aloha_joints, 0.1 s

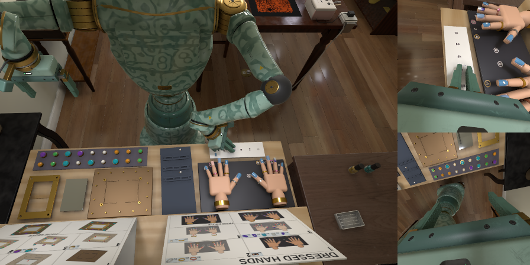R joints 123 68 -86 124 -116 136 -171, 357 -295 1142, -1 1 -100, 1 -100 -1, 110. L joints 93 26 -133 113 96 -119 35, 401 279 814, 23 67 -70, 96 -29 4, 11. Torso joints 315. Base. Camera 784 75 1682, -47 7 -88, 5 100 5
[1.623, 0.455, -2.318, 1.974, 1.681, -2.080, 0.613, 0.10, 2.145, 1.184, -1.501, 2.164, -2.027, 2.365, -2.988, 1.00, 0.315, 0.000, 0.000, 0.000]

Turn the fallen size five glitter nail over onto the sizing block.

[1.555, 0.422, -2.313, 1.947, 1.718, -2.259, 0.671, 0.07, 2.143, 1.185, -1.501, 2.165, -2.027, 2.363, -2.986, 1.00, 0.315, 0.000, 0.000, 0.000]
